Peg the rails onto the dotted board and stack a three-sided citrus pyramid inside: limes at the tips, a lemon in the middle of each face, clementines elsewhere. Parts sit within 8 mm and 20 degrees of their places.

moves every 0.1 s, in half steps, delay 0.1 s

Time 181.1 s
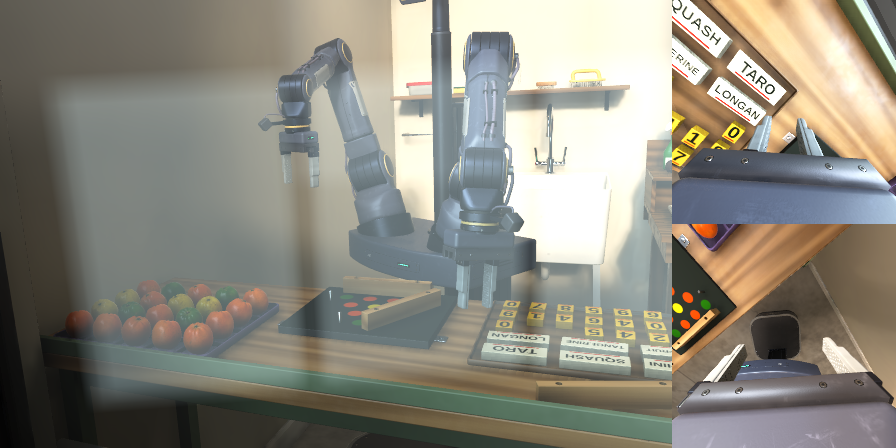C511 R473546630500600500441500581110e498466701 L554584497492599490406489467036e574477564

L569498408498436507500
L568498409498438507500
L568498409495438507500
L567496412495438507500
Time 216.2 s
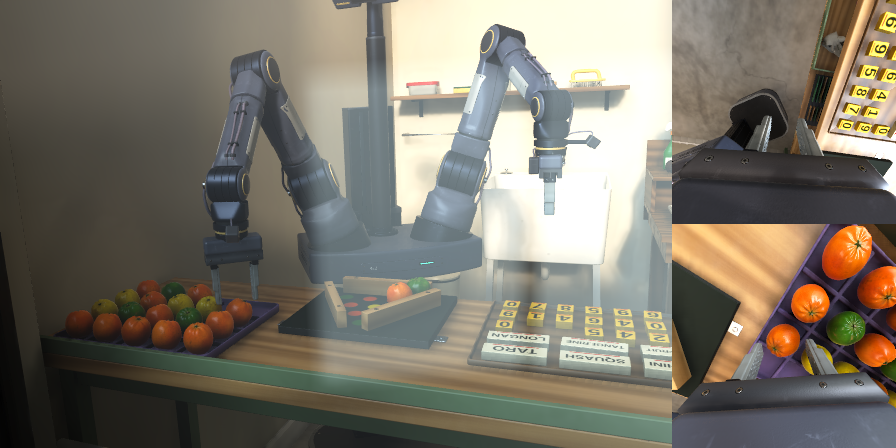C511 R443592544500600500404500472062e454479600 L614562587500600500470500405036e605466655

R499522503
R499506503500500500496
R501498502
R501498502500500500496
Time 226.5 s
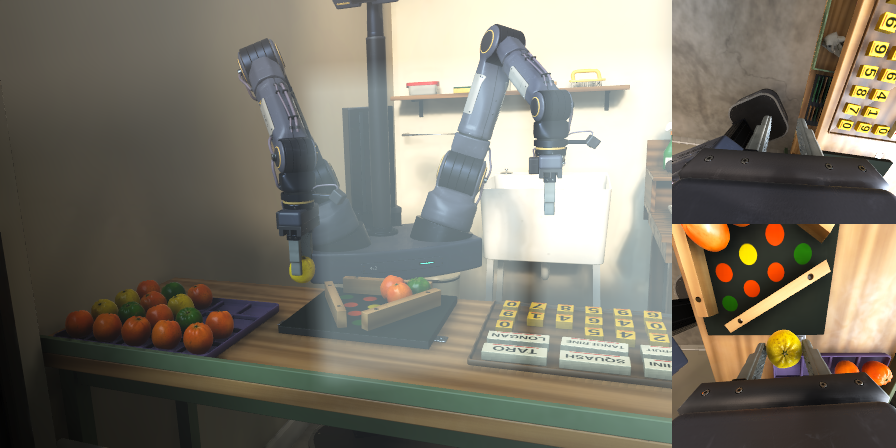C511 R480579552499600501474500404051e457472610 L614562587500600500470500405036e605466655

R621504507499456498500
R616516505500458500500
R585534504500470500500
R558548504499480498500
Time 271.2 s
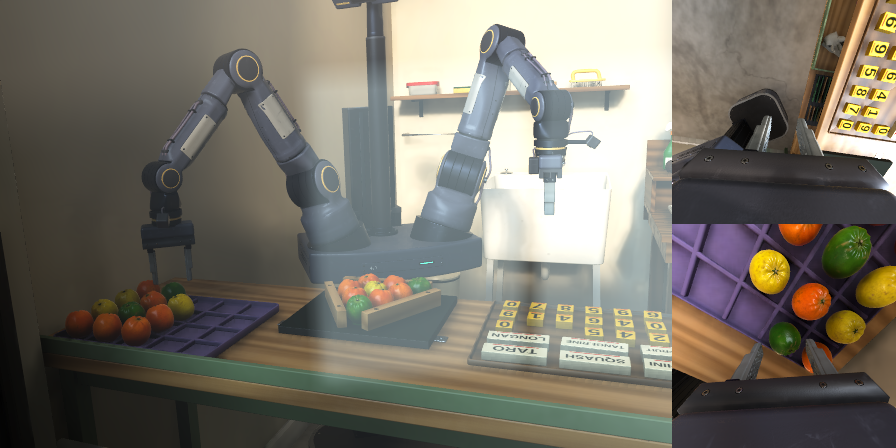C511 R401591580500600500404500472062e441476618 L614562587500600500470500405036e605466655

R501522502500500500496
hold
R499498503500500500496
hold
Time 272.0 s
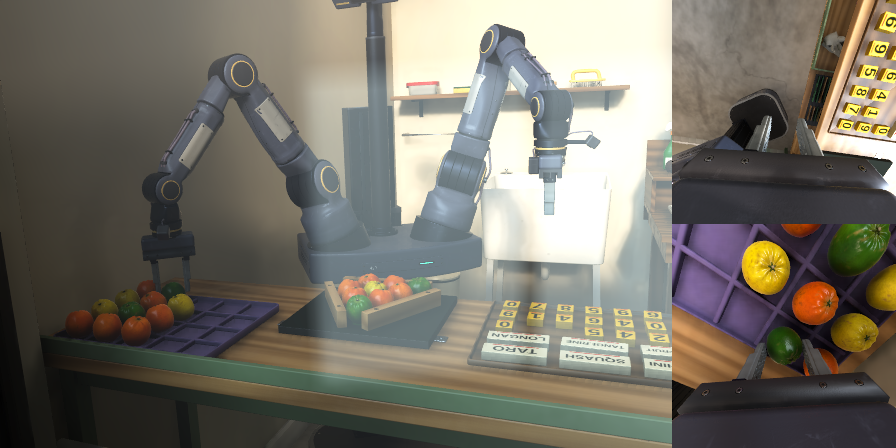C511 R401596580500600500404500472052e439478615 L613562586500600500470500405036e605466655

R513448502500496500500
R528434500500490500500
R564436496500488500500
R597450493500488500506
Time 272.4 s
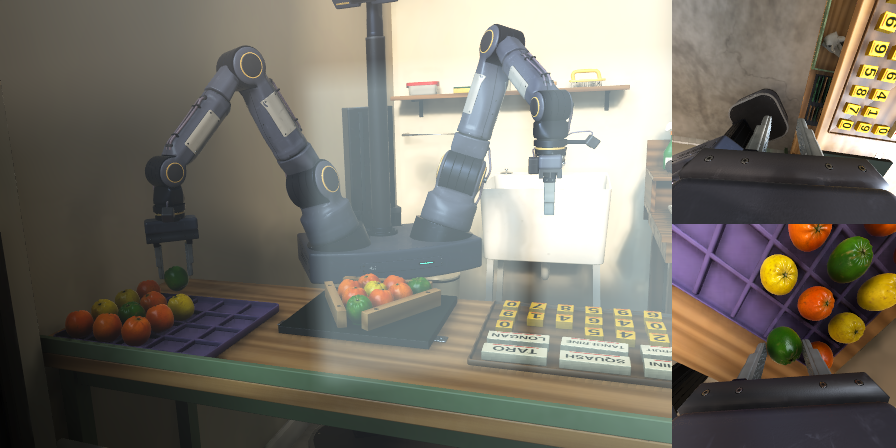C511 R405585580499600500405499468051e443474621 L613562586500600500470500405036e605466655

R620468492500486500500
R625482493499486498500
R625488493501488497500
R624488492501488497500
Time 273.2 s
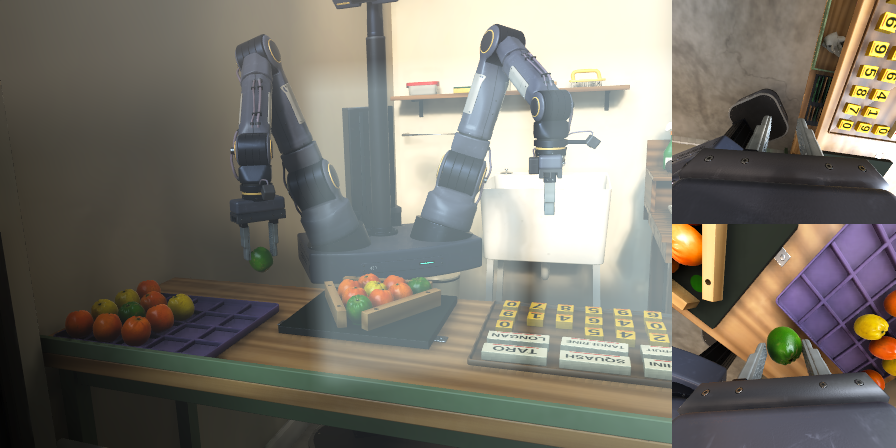C511 R455577576499600500413499451051e452468636 L614562587500600500470500405036e605466655

R627496492501486497500
R626498491499486498500
R622506493499488498500
R615516492500488500500
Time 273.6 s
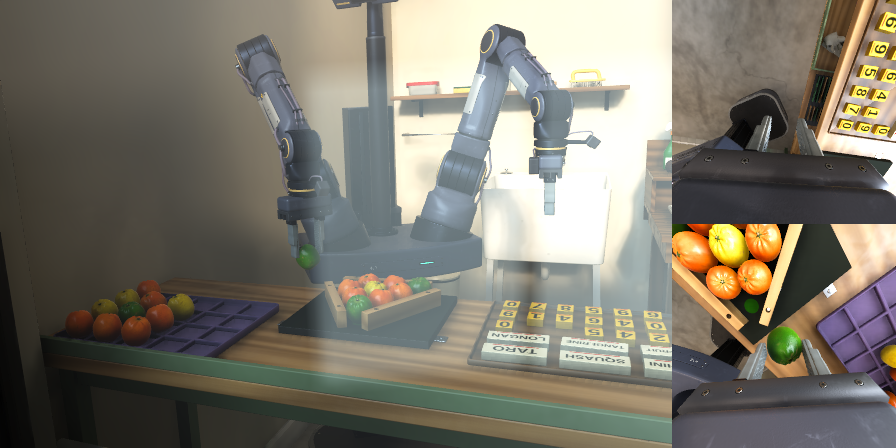C511 R481577574500600500418499443051e453468629 L614562587500600500470500405036e605466655

R588532493502492499500
R560546496501494497500
R530550499
R510546501
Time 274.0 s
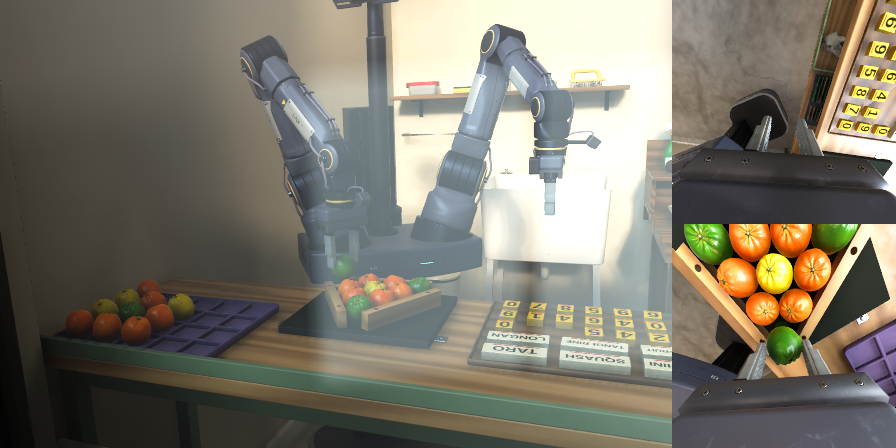C511 R498584573500600500421500439051e458471614 L614562586500600500470500405036e605466655

R501538502
R499530503
R498516501
hold
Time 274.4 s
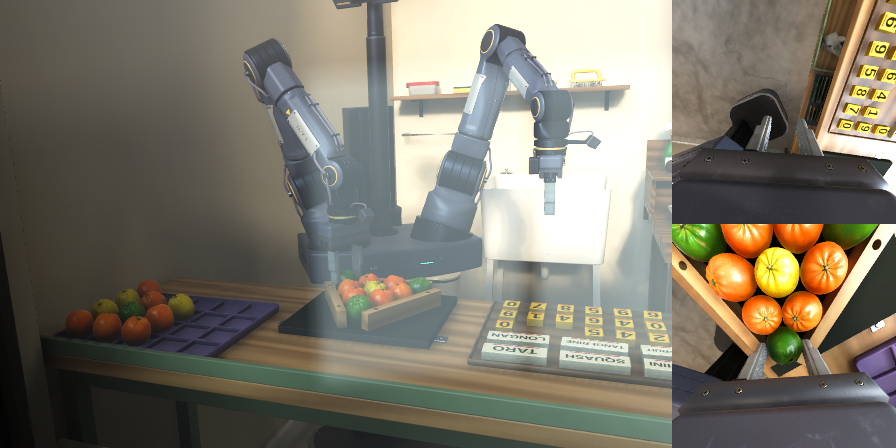C511 R499592573500600500421500439051e460473606 L614562587500600500470500405036e605466655

hold
hold
R499498503498500501511
hold
R501500502500500500500
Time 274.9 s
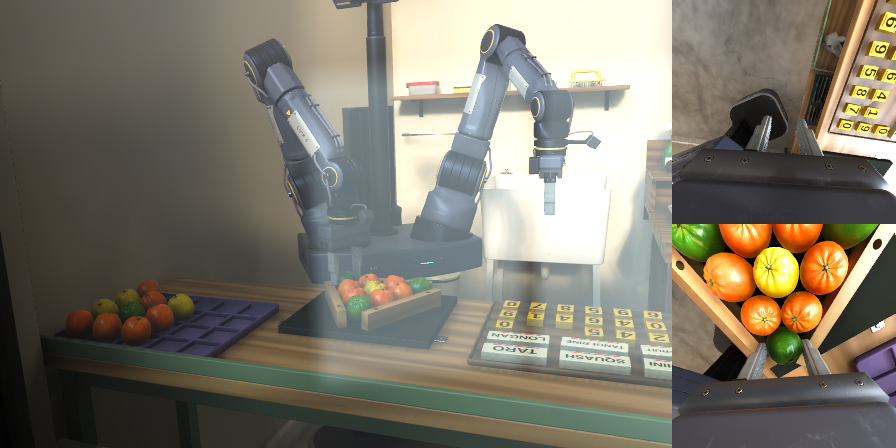C511 R499592573500600500421500439051e461473606 L614562587500600500470500405036e605466655

hold
hold
hold
R497488502
R494470501
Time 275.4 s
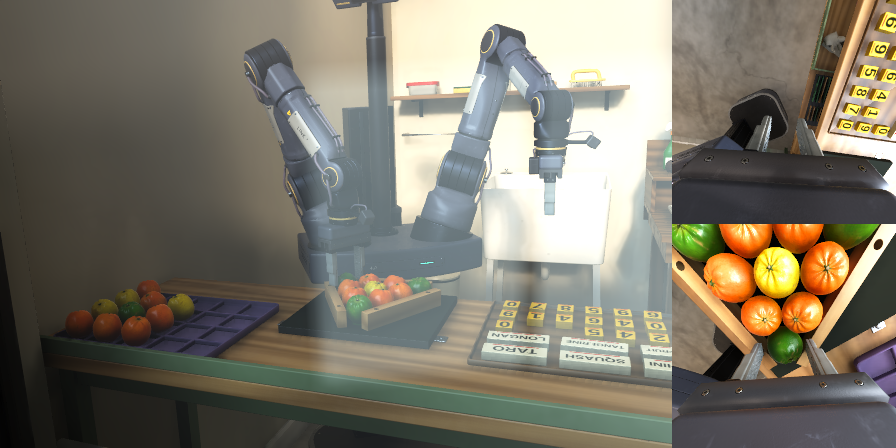C511 R499592573500600500421500439062e461473605 L614562587500600500470500405036e605466655

R473460493500502500500
R441460481500504500500
R408472472500506500500
R388488465500508500500
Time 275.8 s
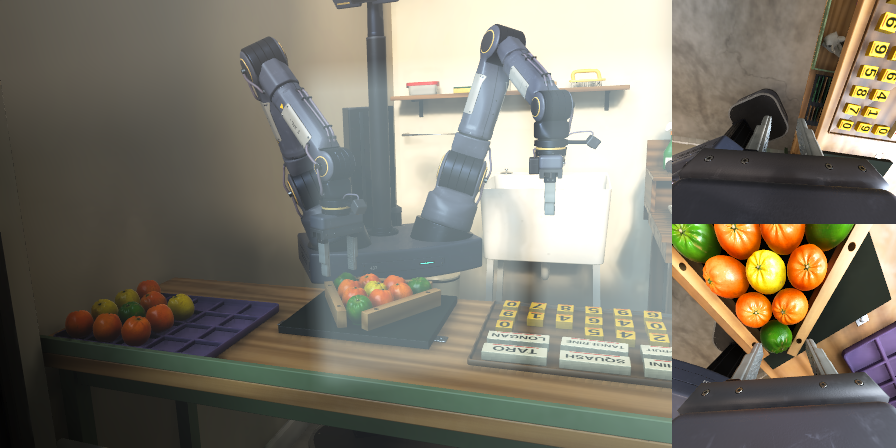C511 R493586571500600500420500440062e457471612 L614562587500600500470500405036e605466655

R380500463500508500500
R377504462498508501500
R377504462498506501500
R377504462501506502500
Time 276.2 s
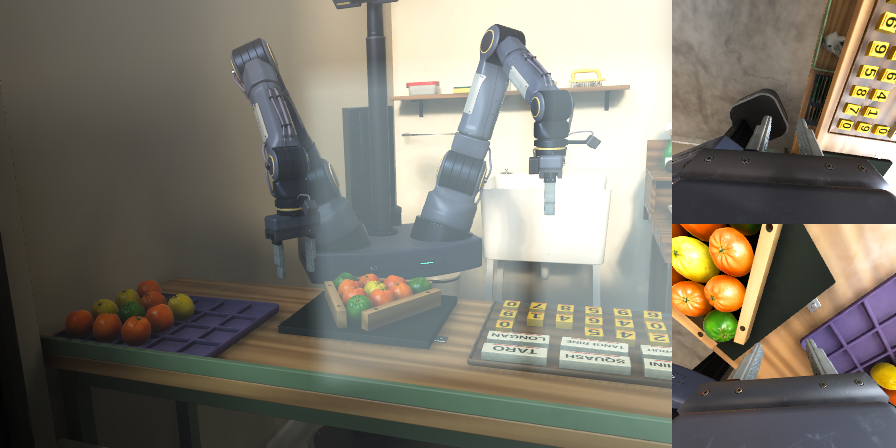C511 R469585563501600500417500444062e451472617 L614562586500600500470500405036e605466655

R379504461501508502500
R377506462498508501500e468524477
R377504462498508501500e466528476
R377504462498508501500e464532470
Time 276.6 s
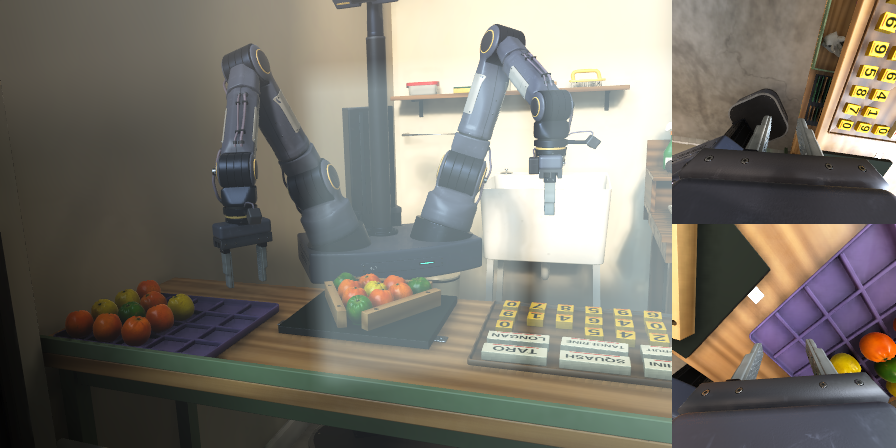C511 R444586554500600500414500449062e446475613 L614562586500600500470500405036e605466655

R379504461498508501500
R384504462498506501500
R397504469501506502500
R417502476501506502500
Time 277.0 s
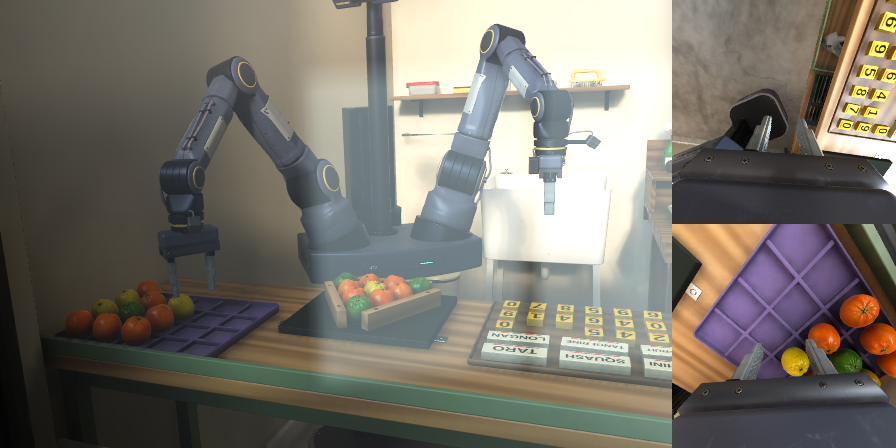C511 R418587546501600500412500453062e439483607 L613562586500600500470500405036e605466655

R442500483
R466500489498502501500
R486500496
R496498500
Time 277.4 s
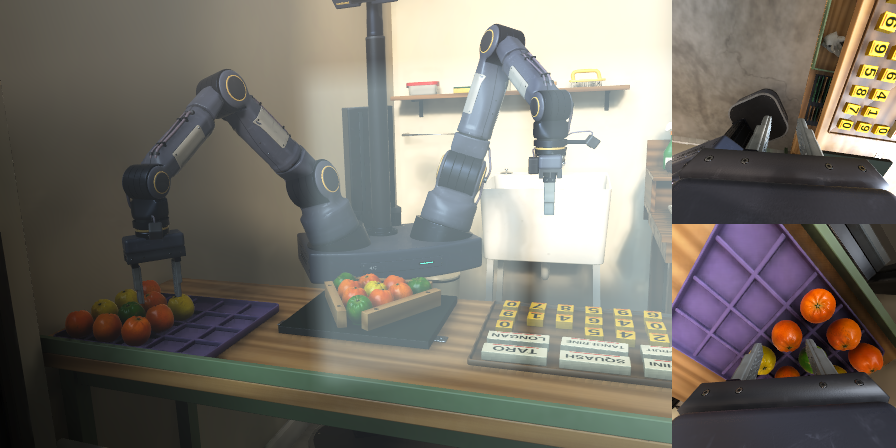C511 R405587542500600500410500456062e434489602 L613562586500600500470500405036e605466655

hold
hold
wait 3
R503498501
hold
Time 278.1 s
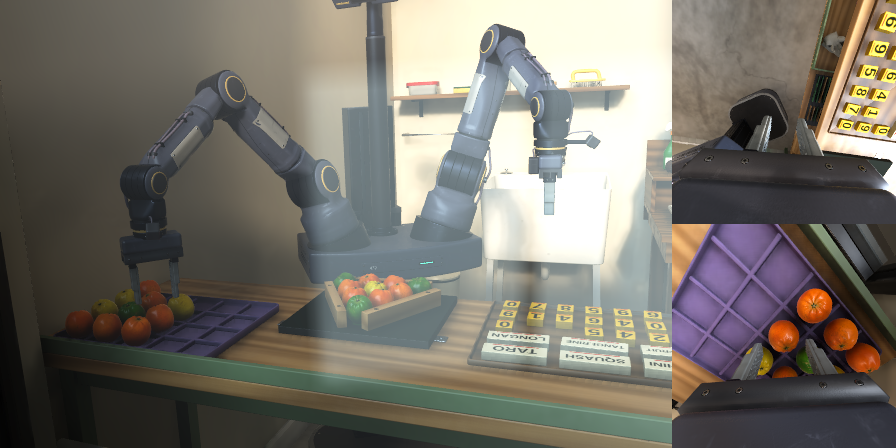C511 R404588541500600500410500456062e434489602 L613562586500600500470500405036e605466655

R503498501
hold
hold
R501510502
R501524502
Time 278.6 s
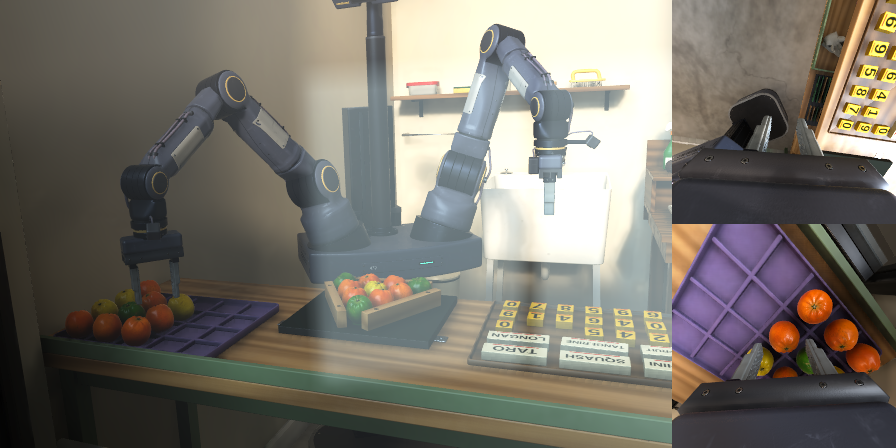C511 R404588541500600500410500456062e434489602 L613562587500600500470500405036e605466655

R499536503
R499538503500500500496
R502534503
R502528503
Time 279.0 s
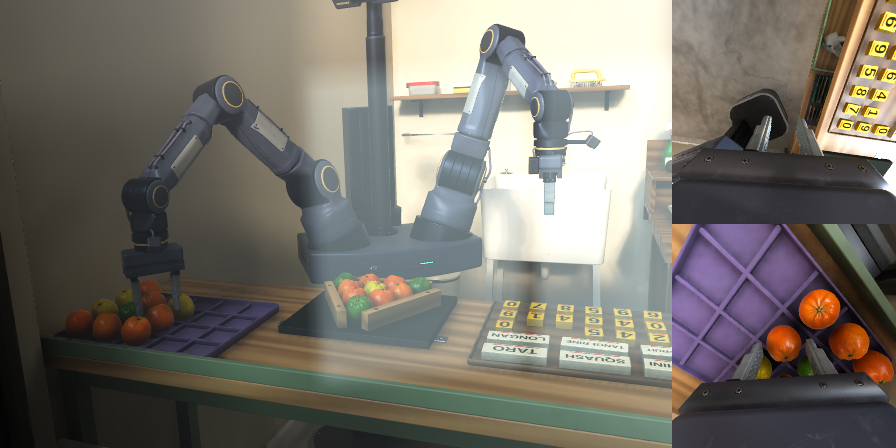C511 R404595541500600500410500456061e433491600 L613562586500600500470500405036e605466655

R501514502500500500496
hold
R501500502498500501496
hold
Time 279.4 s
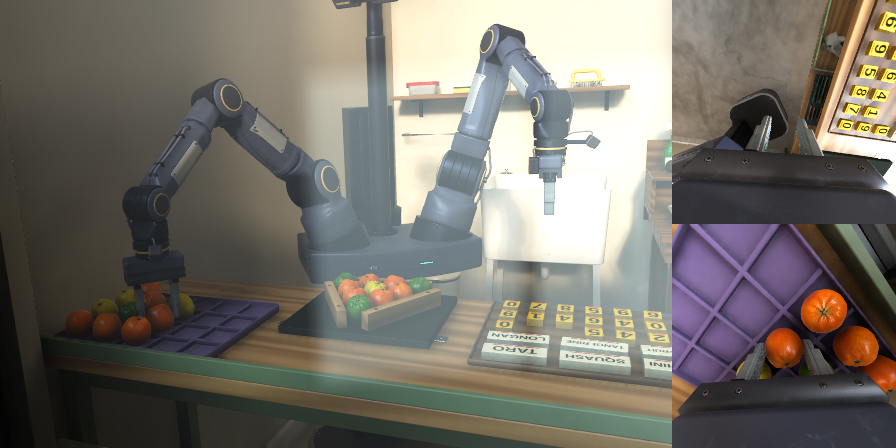C511 R404598541500600500410500456054e432493598 L613562587500600500470500405036e605466655

R501498502500500500496
hold
R501498502500500500496
R501496502
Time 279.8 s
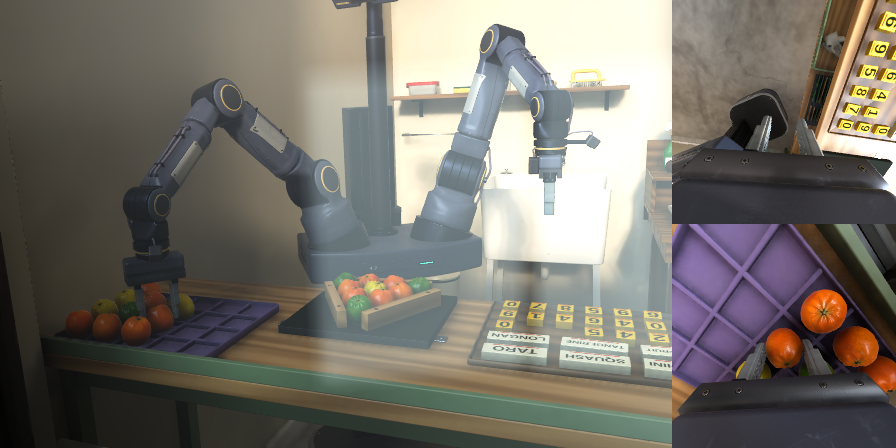C511 R404598541500600500410500456052e432493598 L613562586500600500470500405036e605466655

R501484502
R501468502
R506446503
R516428504
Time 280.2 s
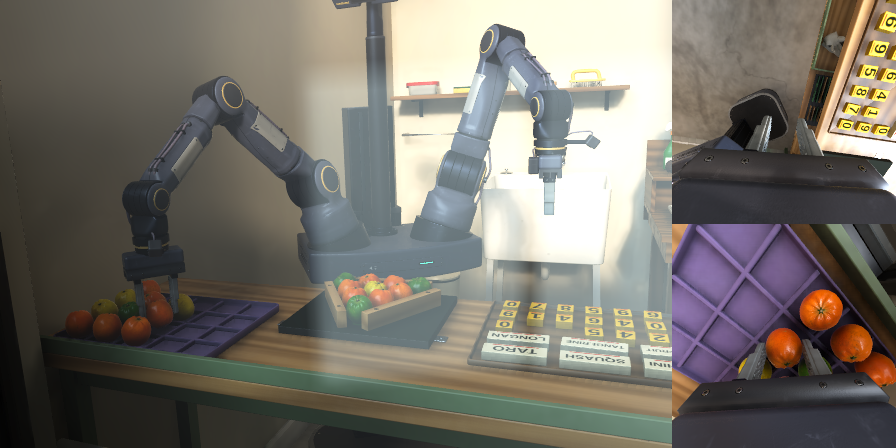C511 R404594541500600500410500456051e433492599 L613562586500600500470500405036e605466655

R546418508
R578422511
R605446514500498500500
R617472516
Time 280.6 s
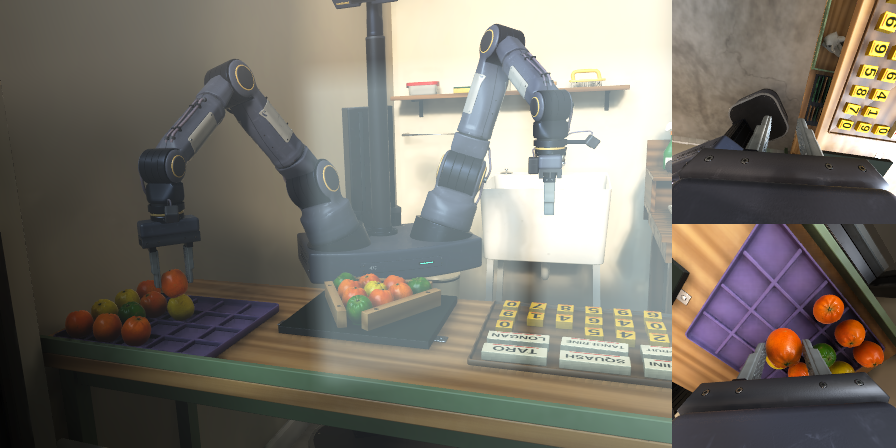C511 R416579543499600500410499456051e439483606 L613562587500600500470500405036e605466655

R624486517
R626488516
R624490517
R623490518
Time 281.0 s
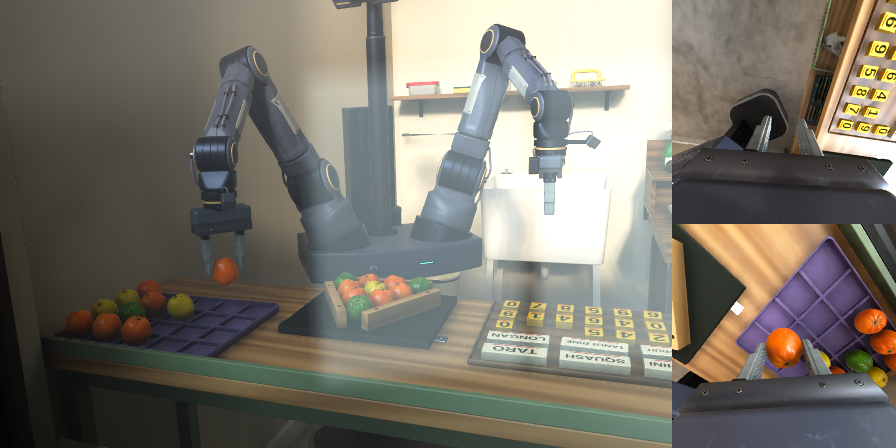C511 R441576545499600499411499455051e446476612 L614562587500600500470500405036e605466655

R623490518
R629488516502498499500
R627488517
R624490517
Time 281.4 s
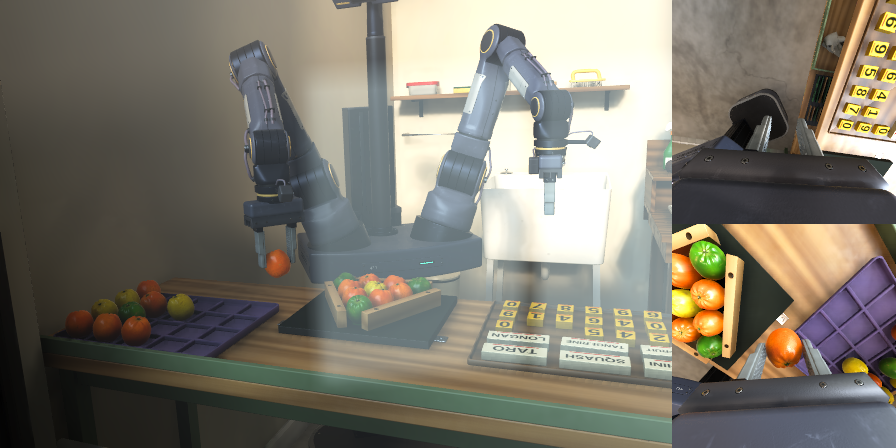C511 R467574549499600500411499454051e451473613 L614562587500600500470500405036e605466655

R624492517
R624492517499498498500
R627494517e530506467
R627496517
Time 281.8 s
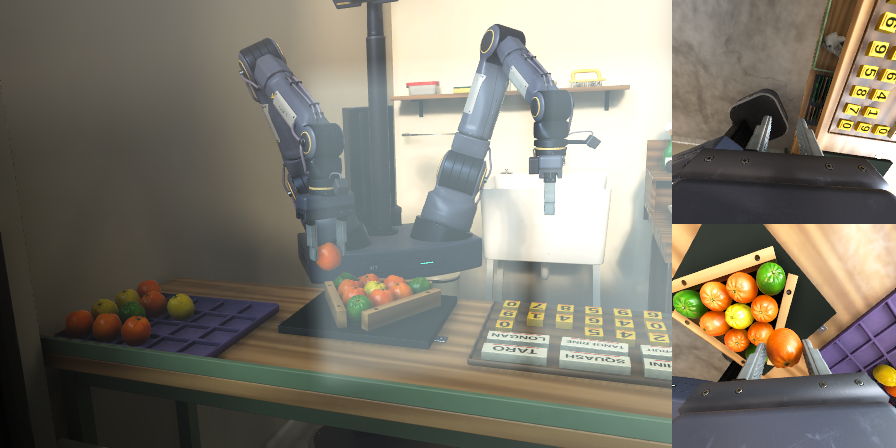C511 R493573552500600500411500454051e457472609 L614562587500600500470500405036e605466655

R622498516
R620502517
R607514515
R588526512
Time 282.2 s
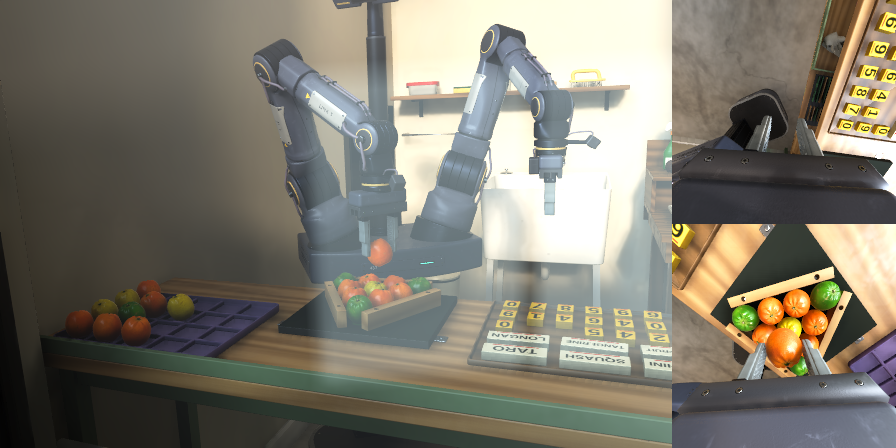C511 R519573555500600500411500454051e467474601 L614562587500600500470500405036e605466655

R552534507
R521538504
R504536502
R498530501
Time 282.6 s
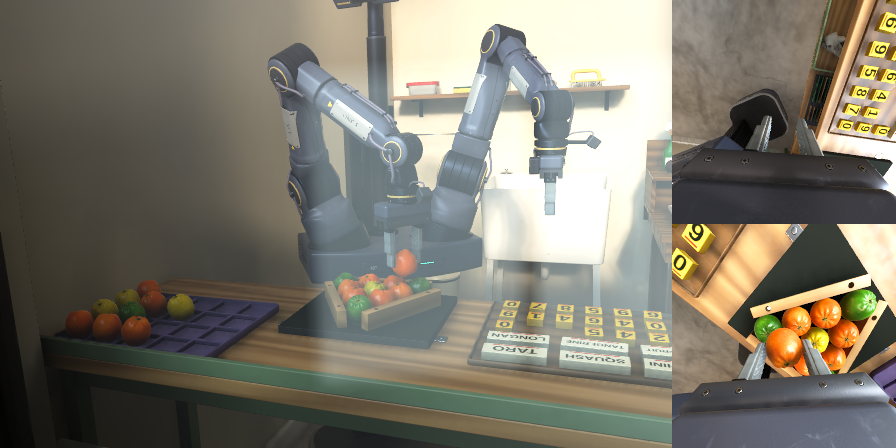C511 R529581556500600500411500454051e475477594 L614562587500600500470500405036e605466655

R497516502
R498504501
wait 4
R497498502
hold
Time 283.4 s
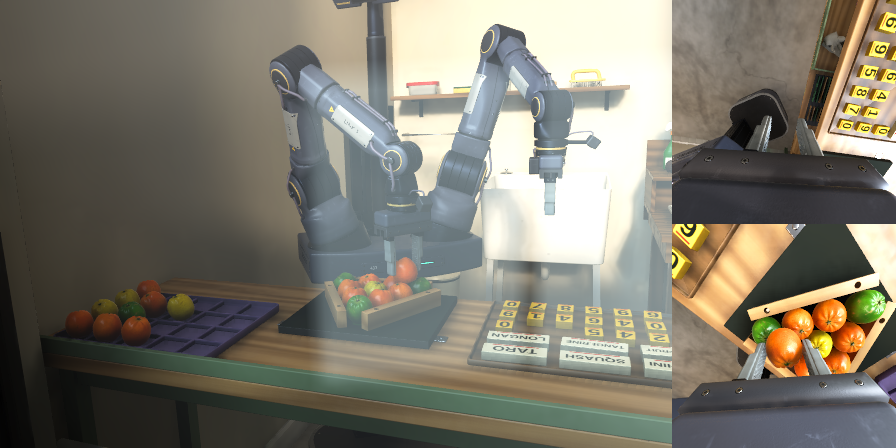C511 R529584556500600500411500454051e476479592 L614562587500600500470500405036e605466655

hold
hold
R498500501500500500510
hold
hold
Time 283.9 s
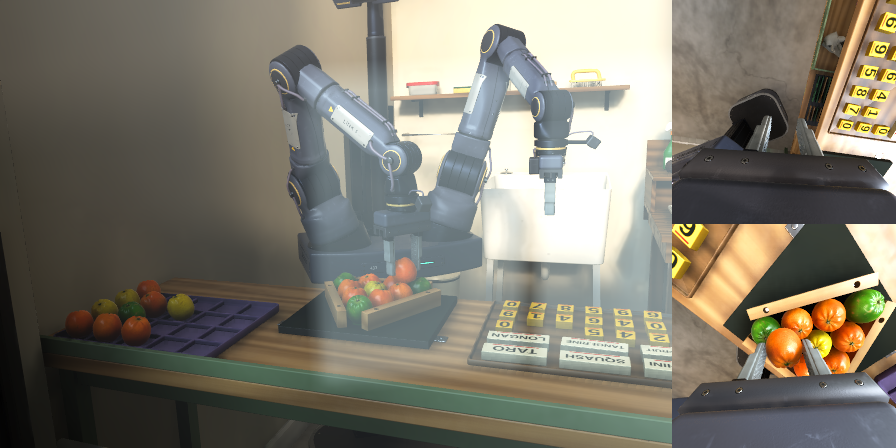C511 R528584556500600500411500454051e476479592 L614562587500600500470500405036e605466655

hold
R499498503
hold
R499494503
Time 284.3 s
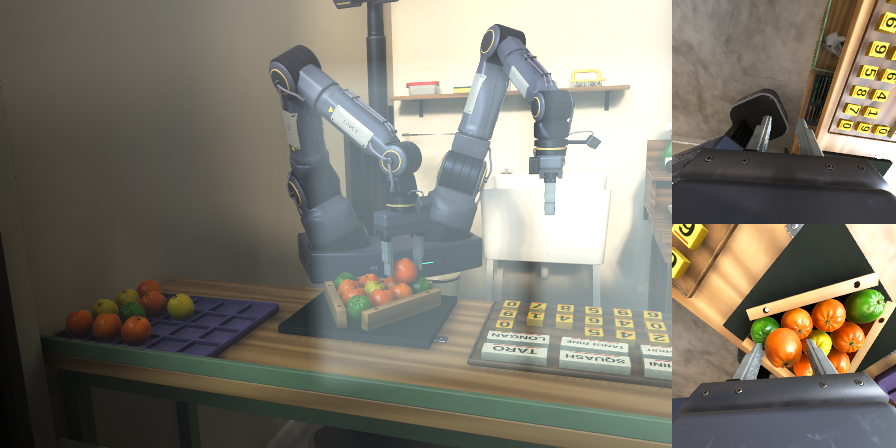C511 R528584556500600500411500454061e476479592 L614562587500600500470500405036e605466655

R499478503
R492460502
R462446501
R425446501500504500500
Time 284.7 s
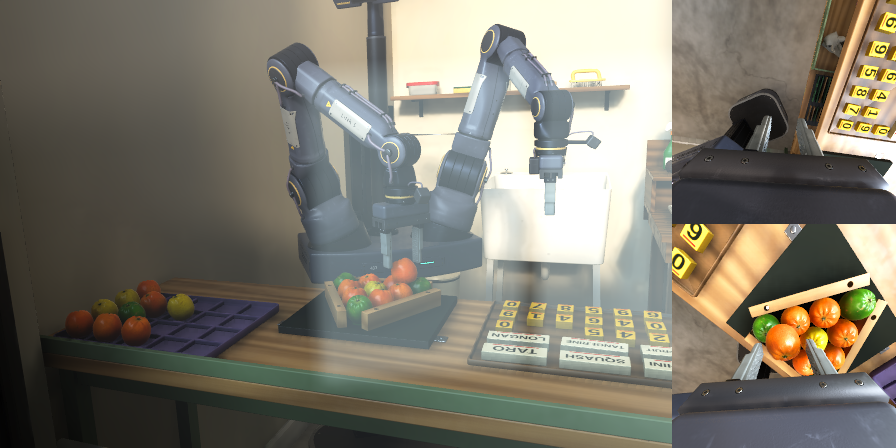C511 R527578556500600500411500454061e475477594 L614562587500600500470500405036e605466655

R391462502500506500500
R373486503500506500500
R362502505500506500500
R366506503500506500500
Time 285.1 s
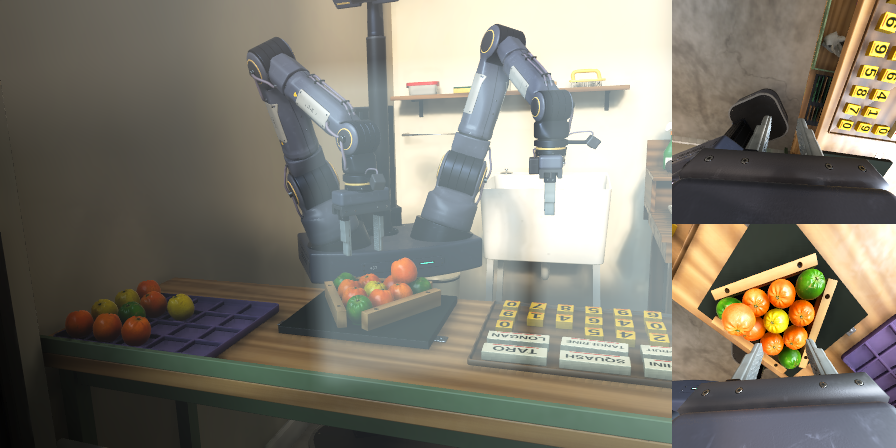C511 R504572556500600500410500457061e463473606 L614562587500600500470500405036e605466655

R368510502501506502500
R364516504501508502500
R364520504501508502500
R364522504500506500500
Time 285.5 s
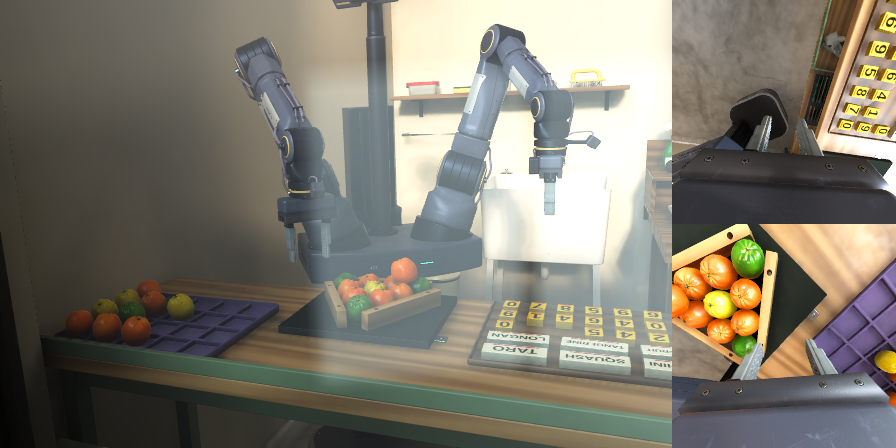C511 R477575557500600500408500462061e454471615 L614562587500600500470500405036e605466655

R366524503498506501500
R367526504498506501500
R366524503499506503500
R366524503501506502500
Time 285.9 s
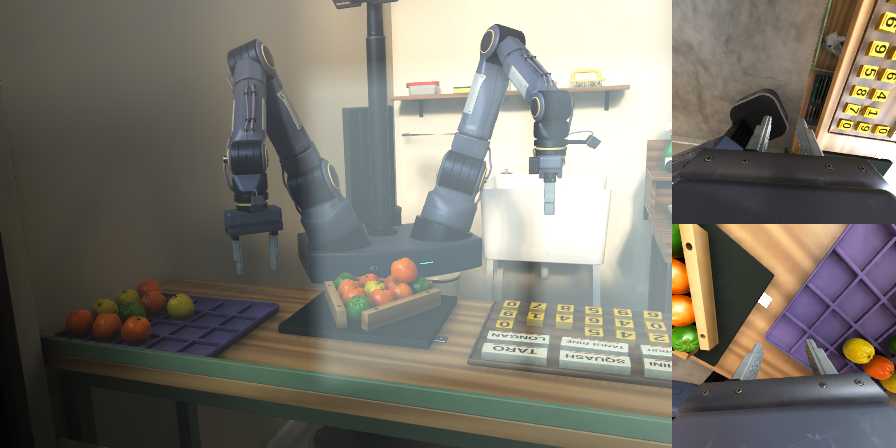C511 R453580557501600500406500465061e449472618 L614562587500600500470500405036e605466655

R368524502500508500500
R370522502500508500500
R391518502
R410516503499504503500
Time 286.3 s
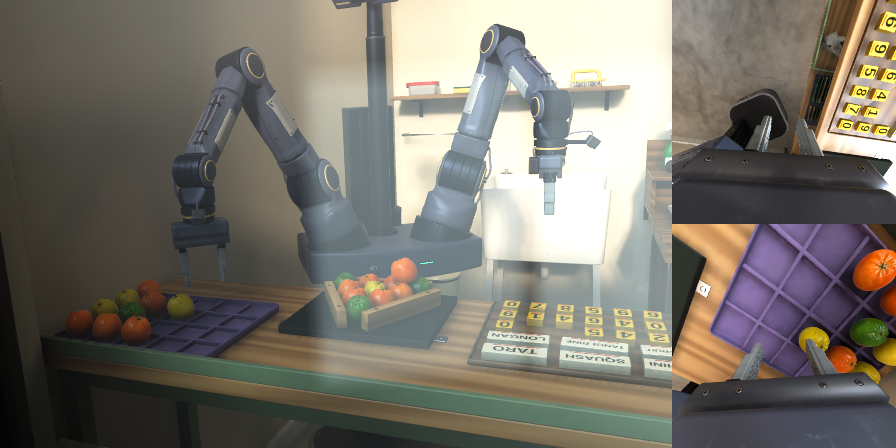C511 R422585557501600500405501470061e444476614 L613562586500600500470500405036e605466655

R439510502
R467504503498502501500
R488502502
R497500502
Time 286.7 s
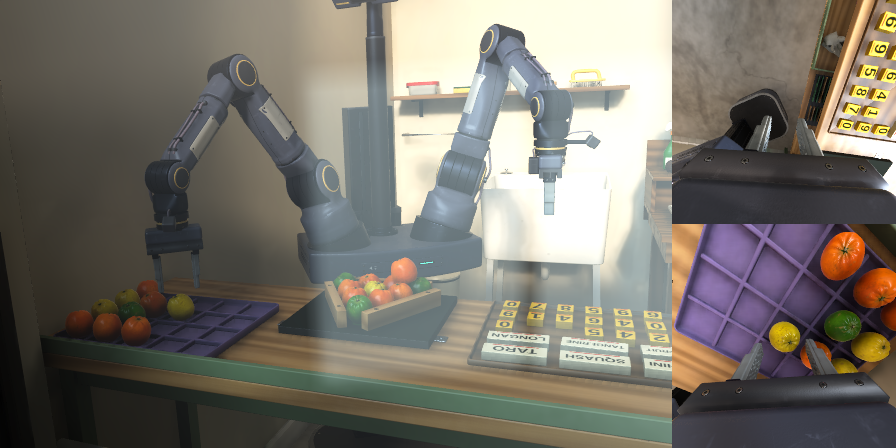C511 R411588557500600500404500472061e440480611 L613562587500600500470500405036e605466655

hold
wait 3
R504498502
hold
R503498501
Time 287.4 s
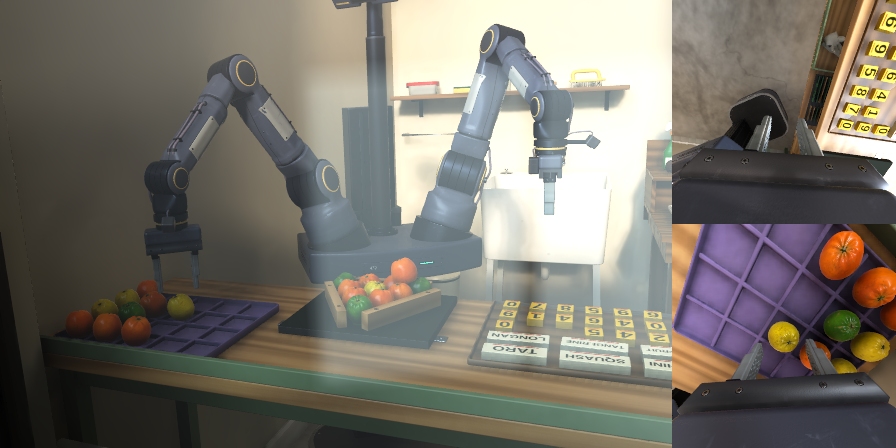C511 R411588557500600500404500472061e439480611 L613562587500600500470500405036e605466655

hold
hold
R501510502
R501524502
R499534503
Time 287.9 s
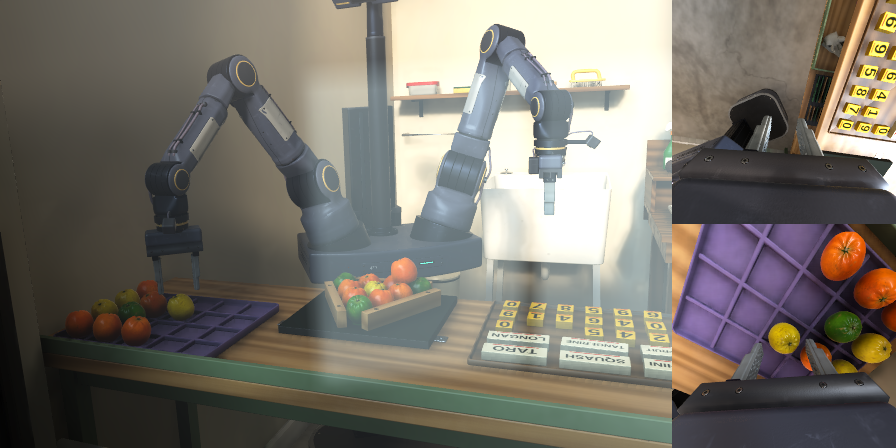C511 R411589557500600500404500472061e439480611 L614562587500600500470500405036e605466655

R499538503500500500496
R501534502e486518487
R501526502e488514491
R499514503
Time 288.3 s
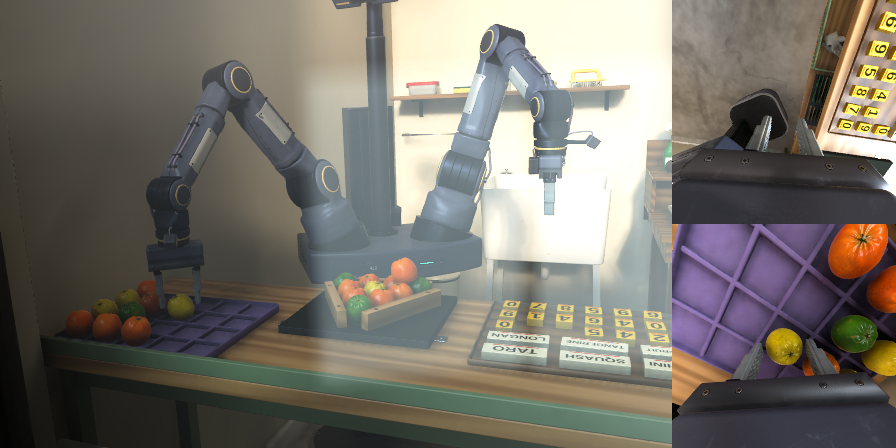C511 R411597557500600500404500472060e437483608 L613562587500600500470500405036e605466655

R501504502500500500496
hold
R501498502500500500496
hold
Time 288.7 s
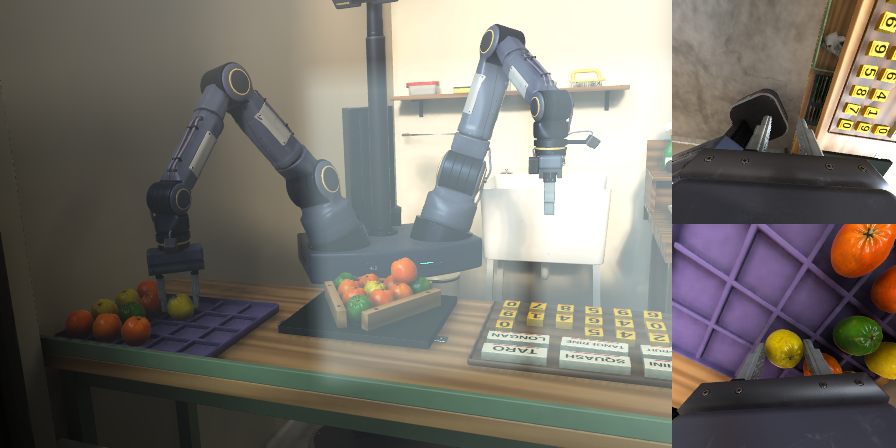C511 R411598557500600500404500472054e436484607 L613562586500600500470500405036e605466655

hold
R501484502500500500496
R503468501500502500500
R512446500498508501500
R528432500498514501500
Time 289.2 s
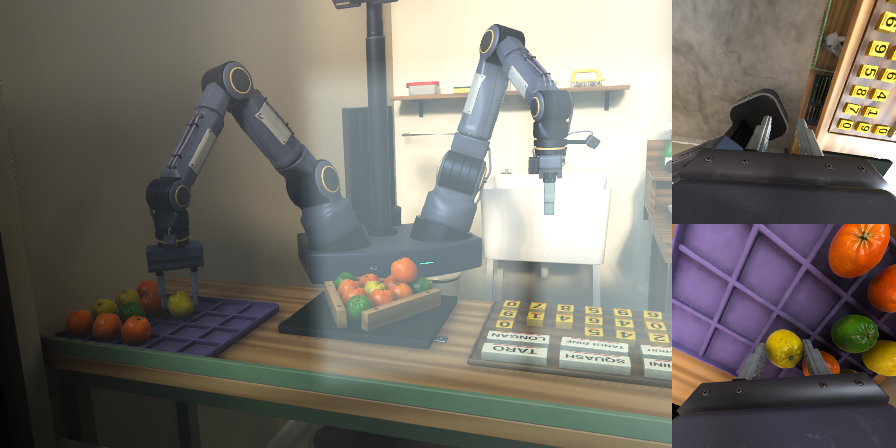C511 R411595557500600500404500472052e437483608 L613562586500600500470500405036e605466655

R559430499500518500496
R591436494500520500500
R612450491500520500500
R623462490502520499500
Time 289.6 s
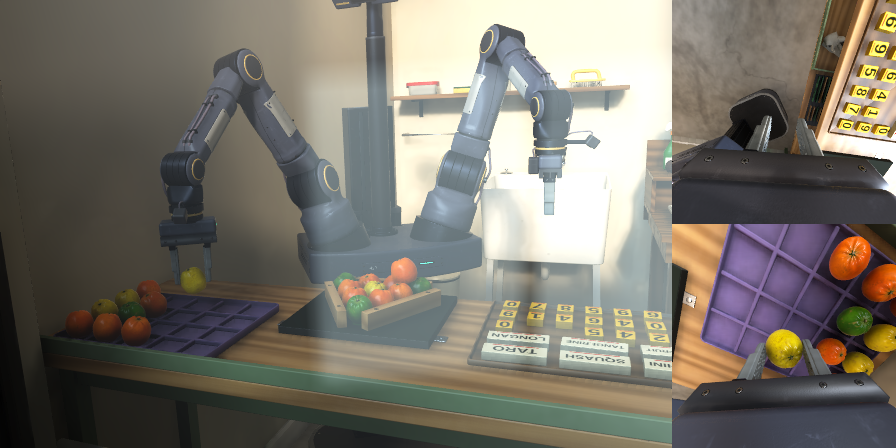C511 R422582556500600500401500484051e444476615 L613562587500600500470500405036e605466655

R624470492502520499500
R622472493499520498500
R624470492499522498500
R626470491499522498500
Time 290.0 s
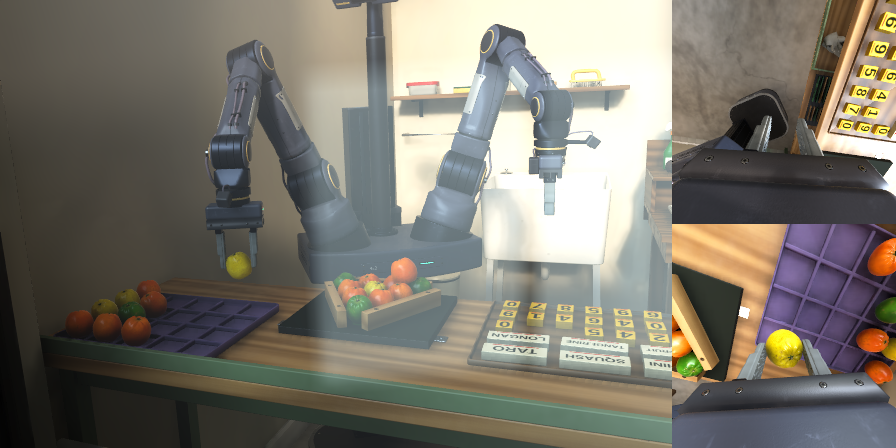C511 R447575554499600500400499498051e450472618 L614562586500600500470500405036e605466655

R621472491500520500500
R624474492500520500500
R624480492502520499500
R626484491499522498500
